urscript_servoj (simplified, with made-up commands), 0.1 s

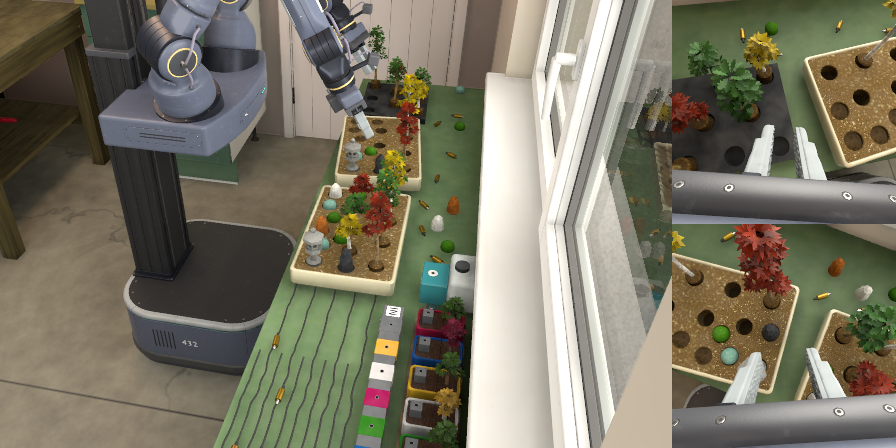R joints -47 47 -44 120 -93 -14 84, 472 -102 182, 41 15 -90, 44 -90 5, 46. L joints 13 31 -22 131 -52 -25 6, 419 308 150, 57 -14 -81, -25 -97 0, 20. Torso joints 494. Base. Camera 676 -1444 917, -16 78 -60, 98 20 1
right: servoj([-0.8156, 0.8205, -0.7765, 2.0924, -1.6282, -0.2436, 1.4590])
right: rq_move(149)
left: servoj([0.2297, 0.5376, -0.3870, 2.2823, -0.9132, -0.4436, 0.1119])
left: rq_move(208)
set_torso([0.494])
set_base([0.000, 0.000, 0.0000])

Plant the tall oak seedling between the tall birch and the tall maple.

right: servoj([-0.7978, 0.8151, -0.7831, 2.0345, -1.4435, -0.1619, 1.3689])
left: servoj([0.5267, 0.5647, -0.3859, 2.2270, -1.3342, -0.6550, 0.1630])
set_base([0.000, 0.000, 0.0001])
